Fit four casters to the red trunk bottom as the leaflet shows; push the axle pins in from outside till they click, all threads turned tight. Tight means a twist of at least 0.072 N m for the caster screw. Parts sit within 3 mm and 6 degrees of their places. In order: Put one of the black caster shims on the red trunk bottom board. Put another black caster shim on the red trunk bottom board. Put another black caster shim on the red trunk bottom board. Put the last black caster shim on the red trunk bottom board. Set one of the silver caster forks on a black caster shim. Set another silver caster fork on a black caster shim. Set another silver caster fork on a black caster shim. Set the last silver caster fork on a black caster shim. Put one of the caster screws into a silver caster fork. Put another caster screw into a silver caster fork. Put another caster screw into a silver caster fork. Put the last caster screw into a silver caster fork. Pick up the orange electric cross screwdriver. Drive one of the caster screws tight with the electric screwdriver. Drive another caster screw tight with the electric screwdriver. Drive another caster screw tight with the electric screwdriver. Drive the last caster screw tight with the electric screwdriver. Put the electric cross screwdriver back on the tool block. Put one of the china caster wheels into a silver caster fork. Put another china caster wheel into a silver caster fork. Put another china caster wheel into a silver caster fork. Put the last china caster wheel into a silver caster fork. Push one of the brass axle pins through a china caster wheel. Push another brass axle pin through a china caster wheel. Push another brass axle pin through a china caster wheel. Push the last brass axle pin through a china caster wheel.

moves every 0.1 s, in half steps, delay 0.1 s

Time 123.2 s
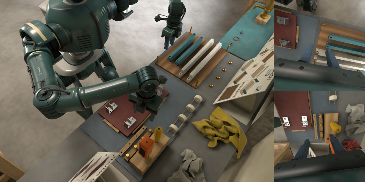C554 R508684349500600500584500446060e436643342 L546700467499600499566501575040e543650543

R509498380500524500500
R508498408498518500500
R504500458498508500500
hold
hold
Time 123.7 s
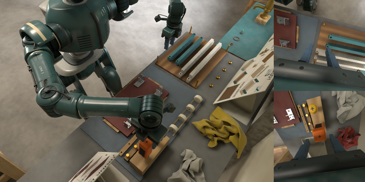C554 R509683326499600501575501434060e438642343 L546700467499600499566501575040e543650543

hold
hold
R504514500500502498500
R506532500
R504552500
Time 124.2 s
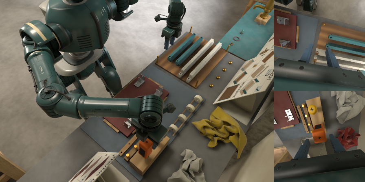C554 R510686327500600500575500434060e438643343 L546700467499600499566501575040e543650543

R502568500
R500574500
R500570500
R500542500
R500514500
